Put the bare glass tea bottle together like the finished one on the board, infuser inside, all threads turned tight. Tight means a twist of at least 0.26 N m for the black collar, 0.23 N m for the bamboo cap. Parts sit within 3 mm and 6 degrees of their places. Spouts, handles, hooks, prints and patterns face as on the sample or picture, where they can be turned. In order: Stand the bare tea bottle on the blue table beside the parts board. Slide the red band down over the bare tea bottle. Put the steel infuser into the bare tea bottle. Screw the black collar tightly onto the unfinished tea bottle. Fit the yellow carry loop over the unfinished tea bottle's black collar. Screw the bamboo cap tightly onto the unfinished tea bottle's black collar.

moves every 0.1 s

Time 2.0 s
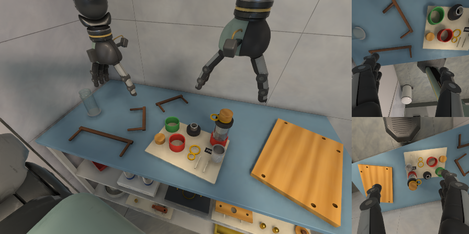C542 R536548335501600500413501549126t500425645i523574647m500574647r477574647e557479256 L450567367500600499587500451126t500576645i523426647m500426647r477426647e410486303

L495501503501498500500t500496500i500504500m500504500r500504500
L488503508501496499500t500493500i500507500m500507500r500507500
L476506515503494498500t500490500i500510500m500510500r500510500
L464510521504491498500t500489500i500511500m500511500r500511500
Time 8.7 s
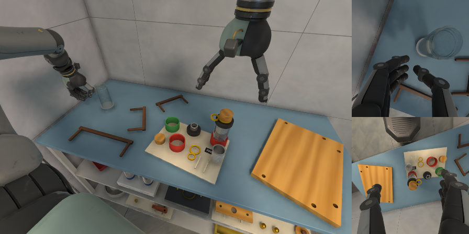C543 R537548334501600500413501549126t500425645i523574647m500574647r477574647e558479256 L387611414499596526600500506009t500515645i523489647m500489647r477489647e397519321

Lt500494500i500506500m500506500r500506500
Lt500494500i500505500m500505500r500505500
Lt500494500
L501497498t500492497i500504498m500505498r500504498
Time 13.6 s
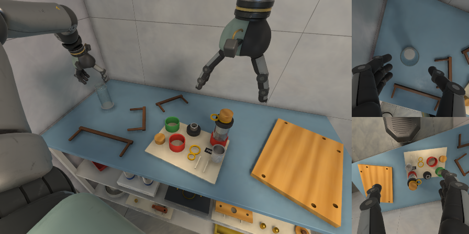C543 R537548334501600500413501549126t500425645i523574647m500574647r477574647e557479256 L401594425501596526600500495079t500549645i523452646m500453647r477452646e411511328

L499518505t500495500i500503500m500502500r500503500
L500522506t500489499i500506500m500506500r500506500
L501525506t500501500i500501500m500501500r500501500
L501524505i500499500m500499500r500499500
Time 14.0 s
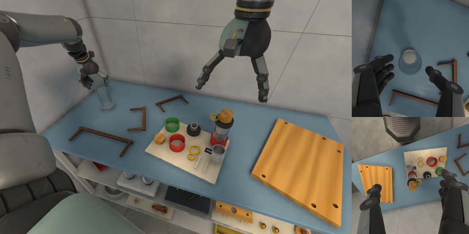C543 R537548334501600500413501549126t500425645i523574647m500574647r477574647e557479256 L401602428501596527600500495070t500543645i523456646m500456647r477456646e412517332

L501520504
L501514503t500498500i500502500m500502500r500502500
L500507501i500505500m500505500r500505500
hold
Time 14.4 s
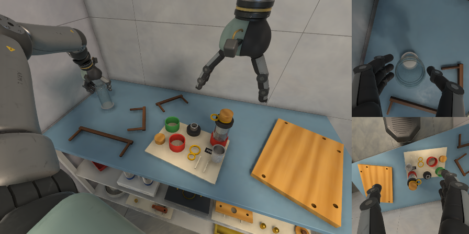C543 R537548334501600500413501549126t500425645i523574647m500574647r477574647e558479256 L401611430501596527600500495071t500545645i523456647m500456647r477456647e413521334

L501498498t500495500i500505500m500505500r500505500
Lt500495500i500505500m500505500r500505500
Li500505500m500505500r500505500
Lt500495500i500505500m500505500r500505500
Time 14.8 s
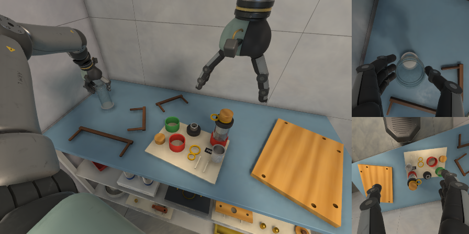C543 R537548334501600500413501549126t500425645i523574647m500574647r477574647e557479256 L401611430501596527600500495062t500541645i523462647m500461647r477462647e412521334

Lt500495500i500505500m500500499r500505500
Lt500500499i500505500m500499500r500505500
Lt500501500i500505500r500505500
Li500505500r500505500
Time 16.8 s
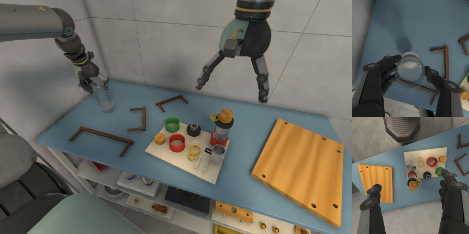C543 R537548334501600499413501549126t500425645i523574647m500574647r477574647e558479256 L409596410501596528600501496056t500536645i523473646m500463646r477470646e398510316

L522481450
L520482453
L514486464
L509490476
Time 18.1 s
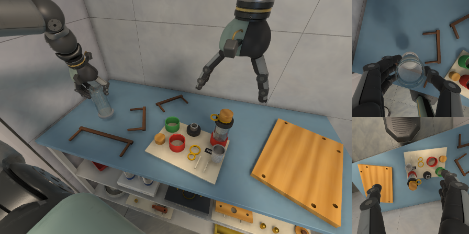C543 R537548335501600500413501549126t500425645i523574647m500574647r477574647e558479256 L419589388501596527600500496056t500536645i523473646m500463646r477470646e389506301

hold
hold
B500497498
B498489489
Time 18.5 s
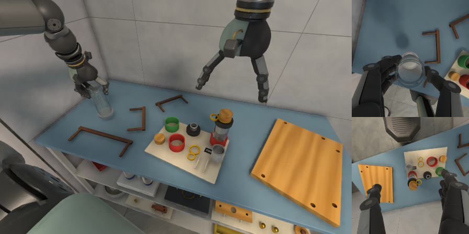C543 R537548334501600499413501549126t500425645i523574647m500574647r477574647e558479256 L419589388501596527600500496056t500536645i523473646m500463646r477470646e389506300

L502497498 B495476477
B492462465
B490452456
B488445449
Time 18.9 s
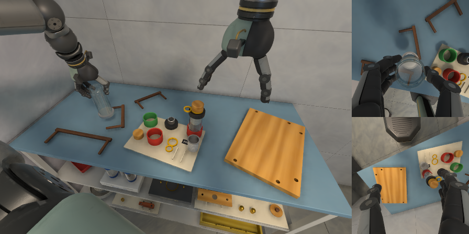C543 R538548334501600499413501550126t500425645i523574647m500574647r477574647e556479258 L419588388501596527600501496056t500536645i523473646m500463646r477470646e385506300

B487441445
B487441445
B487445448
B489451453
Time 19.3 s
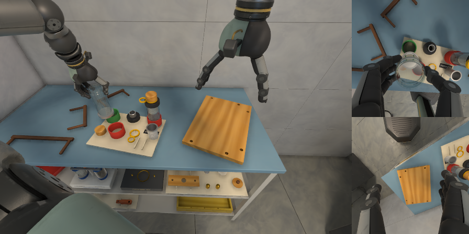C542 R536548334500600500413501549126t500425645i523574647m500574647r477574647e557479256 L418588388501596527600501496056t500536645i523473646m500463646r477470646e388506301

B491459460
B494470471
B496484484
hold
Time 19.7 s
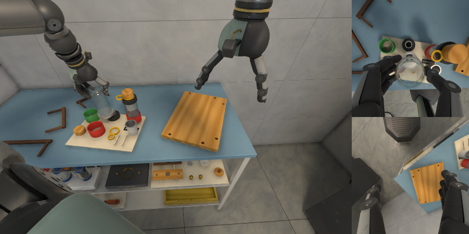C542 R536548335500600500413500549126t500425645i523574647m500574647r477574647e555480258 L418588389500596527600501496056t500536645i523473646m500463646r477470646e387506302

hold
hold
hold
hold
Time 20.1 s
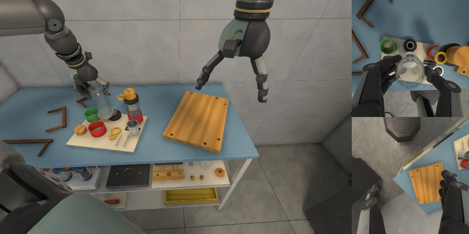C543 R537548334501600499413501549126t500425645i523574647m500574647r477574647e558480256 L419589388501596527600500496056t500536645i523473646m500463646r477470646e390506300

hold
hold
hold
hold
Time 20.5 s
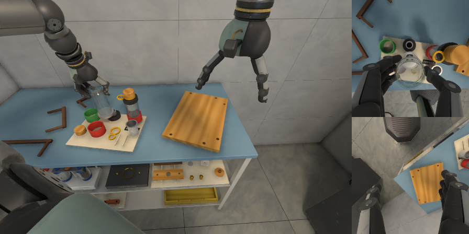C543 R537548335501600500413501549126t500425645i523574647m500574647r477574647e558479256 L418588389501596527600500496056t500536645i523473646m500463646r477470646e389506301

hold
R497506497503497499500t500503500i500497500m500497500r500497500 L508497494500499500500
R492515497506492497500t500506500i500494500m500494500r500494500 L517496489500497500500
R483529498511486495500t500509500i500491500m500491500r500491500 L530496482500495500500
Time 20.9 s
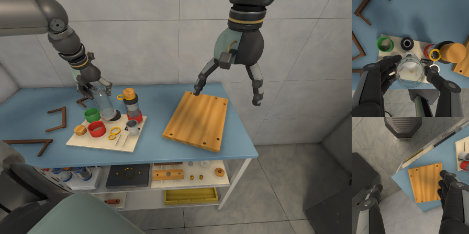C543 R534553335504600506409501542123t500429645i523569647m500569647r477569647e561479256 L423588386500596527600500499056t500536645i523473646m500463646r477470646e389506301

R475541499516481494500t500511500i500490500m500490500r500490500 L541497477500493500500
R469548498520477494500t500510500i500489500m500489500r500489500e519505504 L548497473500492500500
R468549498522476496500t500508500i500489500m500489500r500489500e513506505 L551496472499491500500
R468550498522476498500t500506499i500491499m500491499r500491499e509510510 L551497471499491500500
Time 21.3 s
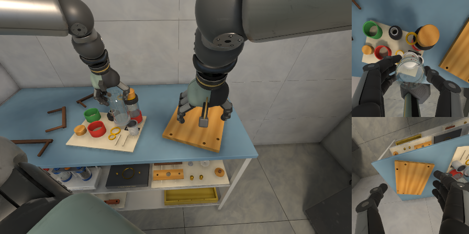C542 R521574336505593536400501510099t500439646i523556647m500556647r477556647e569481258 L444588375496596526599501511056t500536645i523473646m500463646r477470647e395501304

R469551499522475500500t500506499i500496499m500496499r500496499e505514516 L551498471499491499500
R469552499522475502500t500506500i500497500m500497500r500497500e504519522 L551500472500491499500
R470551499521476504500t500500501i500497500m500497500r500497500e503525527 L549504473500491499500
R470553499521475506500t500511502i500491501m500491501r500491501e506535533 L541515477499493499500
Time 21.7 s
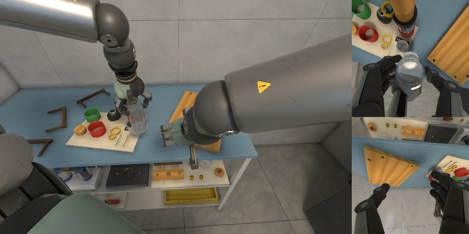C542 R506597337483577561404501473091t500443646i523552647m500552647r477552647e570489266 L465590364493596525597501524056t500536645i523473646m500463646r477470646e408493311

R470552500520475507500t500500499i500499500m500499500r500499500e512546537 L530527484499495499500e525504525
R473547500518478508500t500503499e517553535 L516533492e512517528
R476543501516480509500e519557531 L506534496e507520524
R482534500513484508500e521554523 L501529497
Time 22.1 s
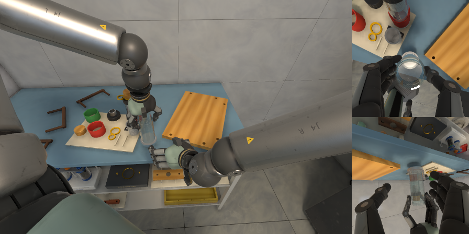C543 R494616336454557568417500444086t500447645i523551647m500551647r477551647e575510280 L471605360492597524596501528056t500536645i523473646m500463646r477470647e416497321

R489524500510489506500e522551516 L501521497
R495513500506493503500i500501500m500501500r500501500e516536509 L501512498
R499505499e508516503 L500507498
L499505499
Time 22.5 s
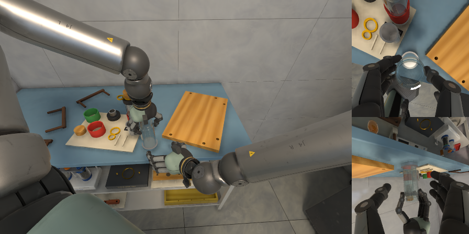C543 R491621337447551568422501438087t500447645i523551647m500551647r477551647e581524285 L471611360493597524596500527056t500536645i523473646m500463646r477470646e417500324

L499504498
L500503498
hold
hold
hold
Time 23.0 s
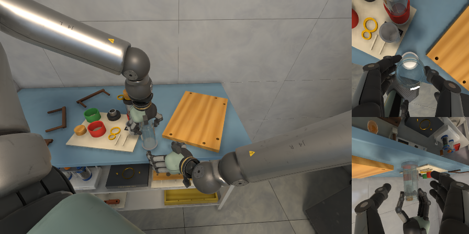C542 R491621337446551567422501437087t500447645i523551647m500551647r477551647e582524285 L471611361493597525596500527055t500537645i523473646m500463646r477470646e417501325

hold
hold
R501499498
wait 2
Lt500469491i500517496m500517497r500519495
L500501499t500485497i500508498m500508499r500509498
L500499499t500501500i500501500m500500501r500500501
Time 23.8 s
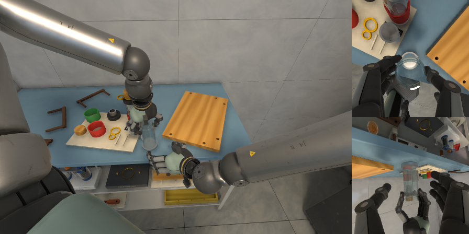C542 R491621337446551567422501437087t500447645i523551647m500551647r477551647e582524285 L471611361493597524596501527056t500537645i523473646m500463646r477469646e417501325

Li500499500m500499500r500499500
L500499498
Lt500499500i500499500m500499500r500499500
L500497498t500501500i500498500m500498500r500498500
L500490498t500504500i500494500m500495500r500494500
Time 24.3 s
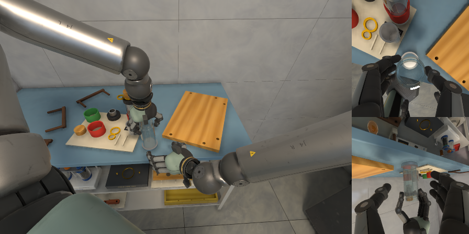C542 R491621337446551567422501437087t500447645i523551647m500551647r477551647e582524285 L471611360493597524596500527061t500539645i523471646m500461647r477468647e417500325

L499480499t500502500i500494500m500498500r500494500
L492466501500499500500t500505500i500491500m500496500r500492500
L482459503499496500500t500506500i500488500m500494500r500492500
L465475508497487499500t500509500i500487500m500490500r500490500
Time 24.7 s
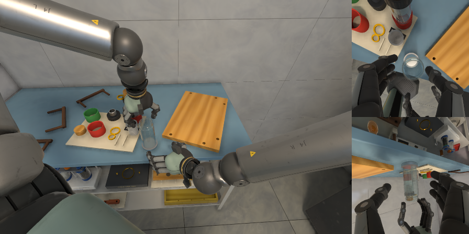C542 R491621337446551567422501437087t500447645i523551647m500551647r477551647e582524285 L467598361492597524595500530069t500544645i523462647m500457647r477460647e411497317

L451499513494479497500t500508500i500489500r500491500
L445516516493477497500t500505500m500495500e476517494
L445522516494478497500m500499500e480516495
L447522515496479497500m500501500e478521496
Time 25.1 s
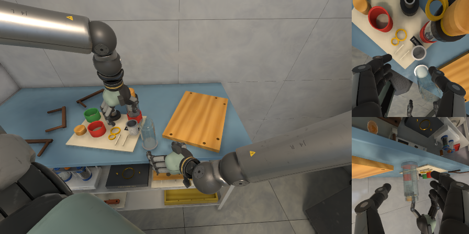C543 R491621337446551567422501437087t500447645i523551647m500551647r477551647e582524285 L445603368492599512581500559083t500550645i523452647m500449647r477452647e399505313

L447522513496480497500m500502500
L445523514496479496500
R500499499 L445523514497479496500
L447522514497480496500
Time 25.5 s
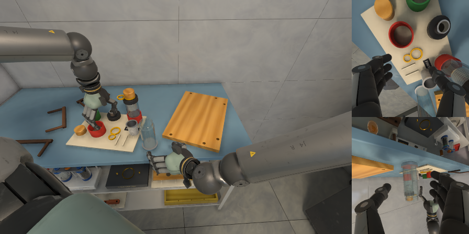C542 R491621337446551567422501437087t500447645i523551647m500551647r477551647e582525285 L424612374495600504562500579082t500550645i523452647m500451647r477451647e389516311

L453520512498482496500
L467517508499487498500
L482513504499493499500
L493506501
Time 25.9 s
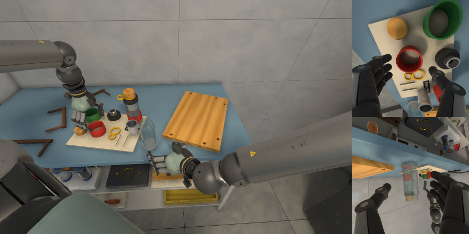C543 R492621337446551567422501437087t500447645i523551647m500551647r477551647e583524285 L406621379501600500541500591082t500550645i523452647m500451647r477451647e387523312

L499501499
hold
hold
L501506497
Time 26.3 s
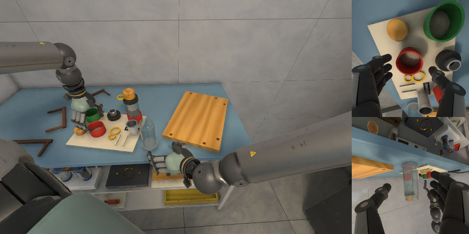C542 R492621337446551567422501437087t500447645i523551647m500551647r477551647e582524285 L406622379500600500541500591082t500550645i523452647m500451647r477451647e387523312

L502514496501500501500
L501518496
L500516498t500498500i500502500m500502500r500501500
L500509498t500495500i500505500m500505500r500505500
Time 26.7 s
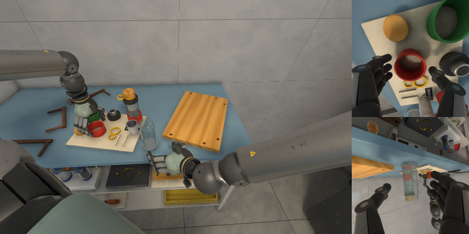C543 R492621337446551567422501437087t500447645i523551647m500551647r477551647e582524285 L406629378500600500541500591081t500550645i523452647m500451647r477451647e386527313

L501502498500500500500m500505500
Li500505500m500505500r500505500
Li500505500m500505500r500505500
Lt500498500i500505500m500505500r500505500
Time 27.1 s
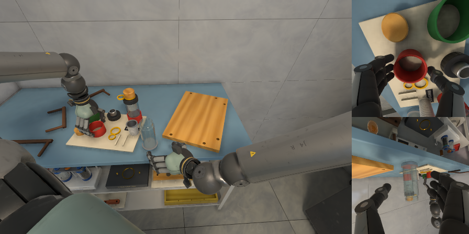C542 R492621337446551567422501437087t500447645i523551647m500551647r477551647e582524285 L406630378500600500541500591072t500546645i523457647m500457647r477457647e386527313

Lt500498500i500505500m500505500r500505500
Lt500496500i500505500m500501500r500505500
Lt500501500i500505500r500505500
Lt500501500i500505500r500505500
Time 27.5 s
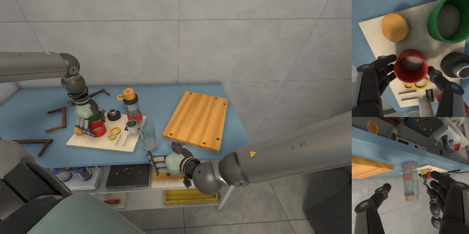C543 R492621337446551567422501437087t500447645i523551647m500551647r477551647e582524285 L406630378500600500541500591069t500545645i523463647m500458647r477462647e386527313

Lt500501500i500505500r500505500
Li500505500r500505500
Li500499500r500505500
Li500499500r500505500
Lt500493500i500503500m500503500r500502500
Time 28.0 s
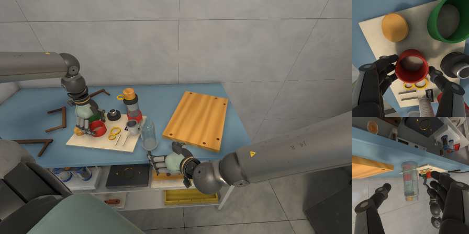C542 R492621337446551567422501437087t500447645i523551647m500551647r477551647e582524285 L406630378500600500541500591071t500547645i523465647m500459647r477468647e386527313

Lt500480498i500511498m500510499r500508498
Lt500468494i500517497m500516498r500515496
Lt500466492i500518496m500517497r500518495
L500497498t500465491i500519496m500519497r500519495
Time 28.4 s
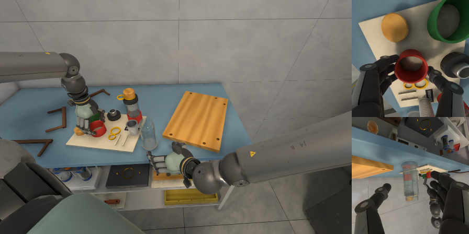C543 R492621337446551567422501437087t500447645i523551647m500551647r477551647e582524285 L406630378500600500541500591065t500543645i523467647m500461646r477468647e386527313

L501490498
L503481497r500519495
L513468494
L524459491e509473496
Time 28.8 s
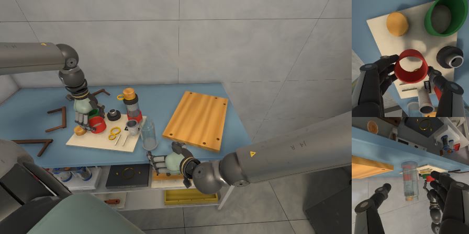C543 R492621337446551567422501437087t500447645i523551647m500551647r477551647e583524285 L410620377500600500541500591065t500543645i523468647m500461646r477468647e387523311

L537460488e514469498
L548466485e515474502
L552471484
L551472485
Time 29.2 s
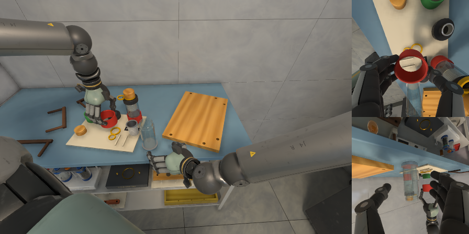C542 R491622337446551567422501437087t500447645i523551647m500551647r477551647e582525285 L430606372499600500541500591065t500543645i523468647m500461646r477468647e392512311

L551472485
L552472484
L552472484
L552472485
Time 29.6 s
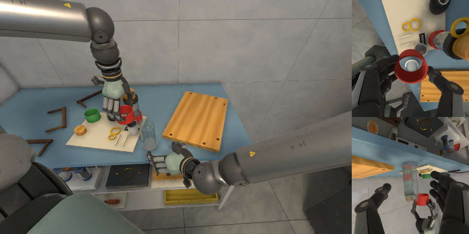C542 R491622337446551567422501437087t500447645i523551647m500551647r477551647e582525285 L450596366499600500541500591065t500543645i523468647m500461646r477468647e401502314

L550473486
L546475486
L533482489
L520490493
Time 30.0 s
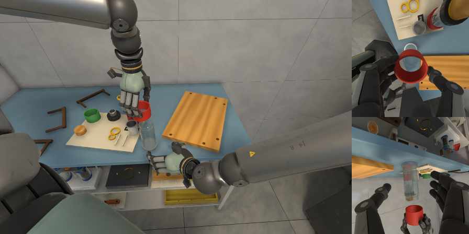C542 R491621337446551567422501437087t500447645i523551647m500551647r477551647e582525285 L470586361498600500541501591065t500543645i523468647m500461646r477468647e412494315

L510496497
hold
hold
hold
hold
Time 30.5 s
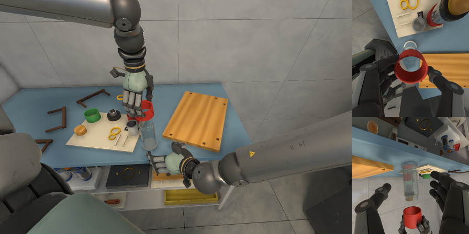C543 R491622337446551567422501437087t500447645i523551647m500551647r477551647e582525285 L471585360499600500541501591065t500543645i523468647m500461646r477468647e414493315

hold
hold
L500500499
hold
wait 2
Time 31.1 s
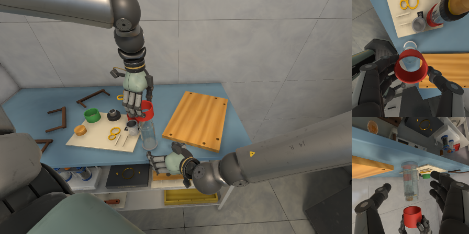C542 R491622337446551567422501437087t500447645i523551647m500551647r477551647e582525285 L471586361499600500541500591065t500543645i523468647m500461646r477468647e414493315

L501506497501500501500
L501515496502500501500
L501521496502500501500
L501523497502500501500
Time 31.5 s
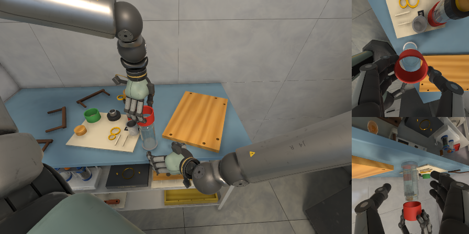C542 R491622337446551567422501437087t500447645i523551647m500551647r477551647e582525285 L472593360498600502541499591065t500543645i523468647m500461646r477468647e414495317

L501522497501500501500
L501518498
L501516499
L500516499
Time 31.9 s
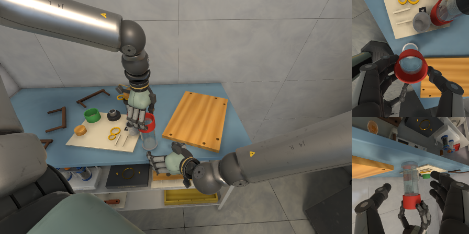C542 R491622337446551567422501437087t500447645i523551647m500551647r477551647e582525285 L472601360497600502541499591065t500543645i523468647m500461646r477468647e415498321

L500522499
L500529498
L501532499
L500533499
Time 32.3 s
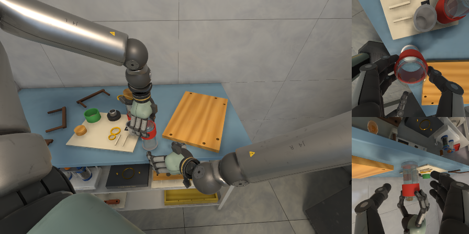C542 R491622337446551567422501437087t500447645i523551647m500551647r477551647e582525285 L472613360497600502541499591065t500543645i523468647m500461646r477468646e417502326

L500528499
L500521499
L500512499
hold
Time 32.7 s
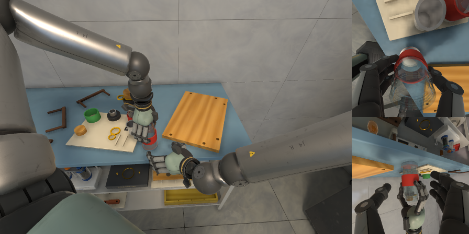C542 R491622337446551567422501437087t500447645i523551647m500551647r477551647e582525285 L472621360497600502541499591065t500543645i523468647m500461646r477468646e419506329

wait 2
Rt500501500i500499500m500499500r500499500 Lt500482498i500510498m500510499r500510498
Rt500507500i500496500m500496500r500496500 L500499499t500499500i500501500m500500501r500501500
Rt500501500i500499500m500499500r500499500 Lt500501500i500499500m500499500r500499500
Rt500505500i500497500m500497500r500497500 L500497499501499500500
Rt500513499i500493500m500493500r500493500 L500491499501496500500t500501500i500499500m500499500r500499500
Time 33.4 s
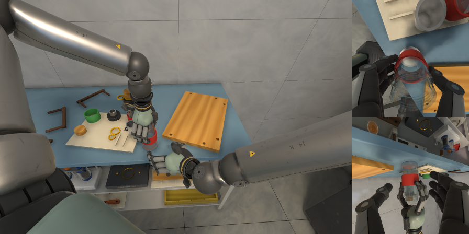C542 R491622337446551567422501437082t500450645i523549647m500549647r477549647e582525285 L472620360497600503541499591069t500546645i523466647m500459647r477466647e418506329

R499499500t500499500i500499500m500499500r500499500 L501483499500492500500i500499500m500499500r500499500e496498496
R495498505i500501500m500501500r500501500e502511502 L501467499500484500500t500504500i500495500m500495500r500495500
R490498513e505521504 L499456499500476499500t500499500i500497500m500500499r500497500
R483499525501500501500e505529506 L493456504500469499500t500498500i500495500m500502500r500495500
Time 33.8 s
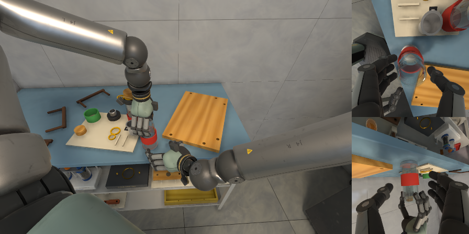C542 R489621340446551567422501437079t500451645i523548647m500548647r477548647e583529286 L472608360497600502518498598073t500547645i523463647m500456647r477463647e415502325

R476500534e495535509 L487463509499463500500t500495500m500504500
R474500536e490532509 L484475512499458499500i500498500
R476499532e484521508 L483487513500457499500t500496500r500499500
R481498524e485519506 L480494514500456499500e496500497
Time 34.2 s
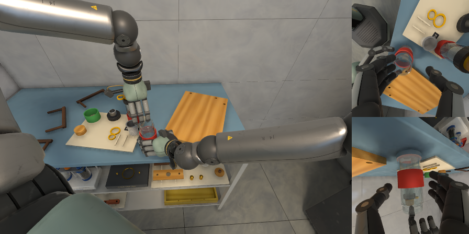C543 R478622355446550567422500437081t500450645i523548647m500548647r477548647e579541289 L465597365498600500459499591066t500543645i523460647m500460647r477460647e410502321

R487498515501501500500t500502500i500498500m500498500r500498500e493519504 L479498516500456500500e498499497
R494498507t500506500i500495500m500495500r500495500e497514502 L480501515501456500500e496506501
R498499503500500500500 L482505514501457500500e496506502
Rt500504500i500495500m500495500r500495500 L482512514501457499500e498506504
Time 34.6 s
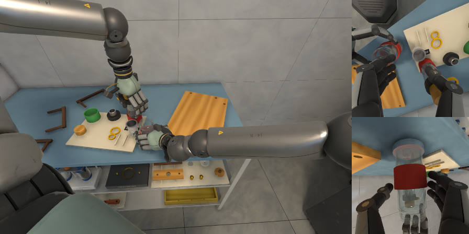C543 R474621360446550568422501438074t500453645i523545647m500545647r477545647e577545290 L456597372499600499412499547064t500542645i523460647m500460647r477460647e408503320

Ri500495500m500495500r500495500 L484520513501458499500e496512507
Rt500501500i500495500m500495500r500495500 L488532509501463500500
Rt500502500i500495500m500501500r500495500 L493540505501470500500
Rt500504500i500495500m500501500r500495500 L497533501501480500500
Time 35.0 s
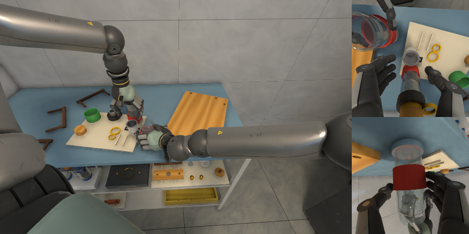C543 R474622360446550568422501438070t500454645i523540647m500542647r477540647e577546290 L451611377499600500400499493064t500542645i523460647m500460647r477460647e406510324

Rt500499500i500499500r500495500 L500521499501488500500
R501498498r500495500 L501508498501494500500
R501499498r500495500 L500501498
R500504499r500495500
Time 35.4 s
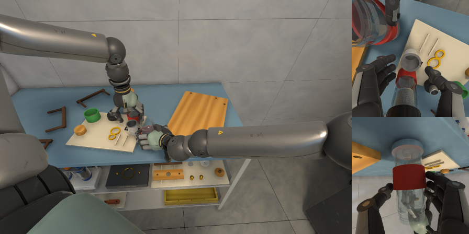C543 R474621359446550568422501438072t500454645i523540647m500543647r477535647e577545290 L451616377499600501402499481064t500542645i523460647m500460647r477460647e405513325

R500509499r500499500
R501513499t500513499i500494500m500493500r500495499e501517501
R501516499t500526496i500487499m500487499r500489498e504525499
R501518499t500535492i500483497m500482498r500483496e502524499 L501499499
